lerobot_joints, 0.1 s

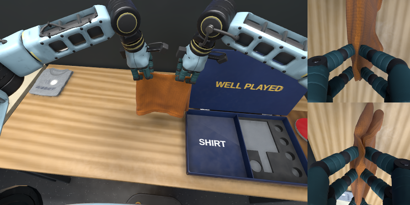R joints 86 31 -79 96 -97 86 63, 516 -55 1159, 17 17 -97, -98 -2 -18, 2, tips 20 -6 130, 19 12 131, -19 9 132, -19 -8 132. L joints 86 34 -78 98 84 -86 63, 514 75 1158, 17 -17 -97, -99 -1 -17, 0, tips 18 6 131, 19 -10 132, -19 -11 131, -19 9 130. Torso joints 846. Base. Head 6 54. Camera 129 9 1535, 58 6 -82, 10 -99 0
{"right_j1.pos": 86.5, "right_j2.pos": 31.1, "right_j3.pos": -78.7, "right_j4.pos": 96.2, "right_j5.pos": -96.8, "right_j6.pos": 86.2, "right_j7.pos": 62.5, "right_grip.pos": 2, "right_thumb_x.pos": 19.7, "right_thumb_y.pos": -5.6, "right_thumb_z.pos": 130.1, "right_index_x.pos": 18.6, "right_index_y.pos": 12.4, "right_index_z.pos": 130.9, "right_middle_x.pos": -18.6, "right_middle_y.pos": 8.5, "right_middle_z.pos": 131.7, "right_ring_x.pos": -18.6, "right_ring_y.pos": -7.6, "right_ring_z.pos": 132.3, "left_j1.pos": 86.1, "left_j2.pos": 34.3, "left_j3.pos": -78.3, "left_j4.pos": 98.2, "left_j5.pos": 83.7, "left_j6.pos": -86.4, "left_j7.pos": 63.0, "left_grip.pos": 0, "left_thumb_x.pos": 17.9, "left_thumb_y.pos": 5.6, "left_thumb_z.pos": 130.9, "left_index_x.pos": 18.6, "left_index_y.pos": -10.3, "left_index_z.pos": 132.2, "left_middle_x.pos": -18.6, "left_middle_y.pos": -10.7, "left_middle_z.pos": 131.2, "left_ring_x.pos": -18.6, "left_ring_y.pos": 8.6, "left_ring_z.pos": 129.7, "t1.pos": 845.8, "forward.pos": 0.0, "left.pos": 0.0, "turn_left.pos": 0.0, "pan.pos": 5.7, "tilt.pos": 54.4}

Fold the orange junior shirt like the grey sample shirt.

{"right_j1.pos": 86.5, "right_j2.pos": 31.4, "right_j3.pos": -78.7, "right_j4.pos": 96.5, "right_j5.pos": -96.8, "right_j6.pos": 86.2, "right_j7.pos": 62.4, "right_grip.pos": 0, "right_thumb_x.pos": 18.5, "right_thumb_y.pos": 22.0, "right_thumb_z.pos": 111.2, "right_index_x.pos": 18.6, "right_index_y.pos": -28.6, "right_index_z.pos": 100.0, "right_middle_x.pos": -18.6, "right_middle_y.pos": -33.5, "right_middle_z.pos": 97.3, "right_ring_x.pos": -18.6, "right_ring_y.pos": 34.1, "right_ring_z.pos": 96.5, "left_j1.pos": 86.1, "left_j2.pos": 34.1, "left_j3.pos": -78.3, "left_j4.pos": 98.3, "left_j5.pos": 83.6, "left_j6.pos": -86.5, "left_j7.pos": 63.2, "left_grip.pos": 0, "left_thumb_x.pos": 18.3, "left_thumb_y.pos": -23.1, "left_thumb_z.pos": 111.2, "left_index_x.pos": 18.6, "left_index_y.pos": 33.4, "left_index_z.pos": 97.3, "left_middle_x.pos": -18.6, "left_middle_y.pos": 29.6, "left_middle_z.pos": 100.0, "left_ring_x.pos": -18.6, "left_ring_y.pos": -28.5, "left_ring_z.pos": 101.3, "t1.pos": 845.8, "forward.pos": 4.3, "left.pos": 50.2, "turn_left.pos": 0.1, "pan.pos": 5.7, "tilt.pos": 54.3}
